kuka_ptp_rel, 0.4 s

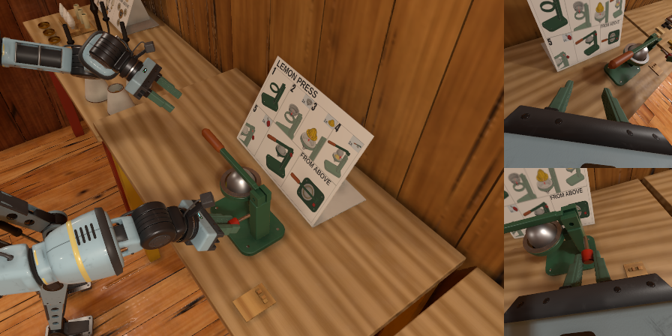R joints 110 72 -87 82 -80 35 -14, 655 -491 157, 76 24 -60, 30 -95 0, 20. L joints 93 1 -53 93 31 -86 -143, 603 -87 228, 66 -38 -65, -49 -87 1, 54. Torso joints 422. Base. Camera 537 -1047 927, 20 66 -72, 95 -30 0

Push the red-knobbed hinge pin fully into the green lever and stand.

R: PTP_REL {A1 1.83, A2 -0.31, A3 0.14, A4 3.05, A5 -4.61, A6 1.47, A7 6.11}
R: GRIP(0.2)
